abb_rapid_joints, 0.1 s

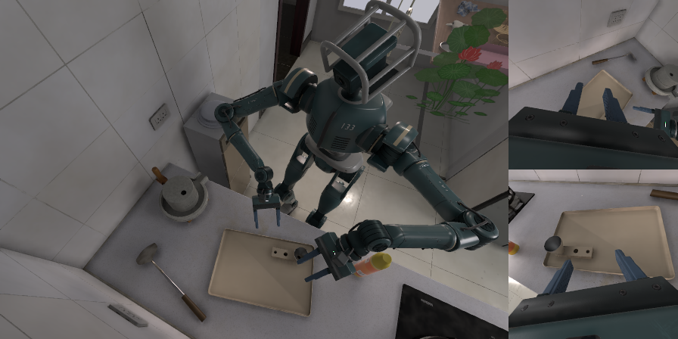R joints 78 31 -104 109 -149 37 57, 481 34 150, 49 59 -64, 77 -64 -1, 78. L joints 104 65 -90 107 -98 53 24, 568 248 388, 70 -31 -65, -41 -91 0, 38. Torso joints 440. Base. Camera 745 224 1101, -37 -37 -85, -70 71 0
T_ROB_R: MoveAbsJ [77.9,30.8,-103.8,109.0,-148.7,36.9,57.4], vmax, fine, tool0;
T_ROB_R: g_MoveTo 77.9;
T_ROB_L: MoveAbsJ [104.1,64.8,-90.2,107.3,-98.5,53.4,23.6], vmax, fine, tool0;
T_ROB_L: g_MoveTo 38.0;
Set_torso [439.8];
Set_base [0.0,0.0,0.0];

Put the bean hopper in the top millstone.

T_ROB_R: MoveAbsJ [77.6,22.5,-104.9,104.0,-146.7,34.4,54.5], vmax, fine, tool0;
T_ROB_L: MoveAbsJ [104.2,64.8,-90.2,107.3,-98.3,53.4,23.5], vmax, fine, tool0;
Set_torso [438.9];
Set_base [0.0,-0.2,0.0];
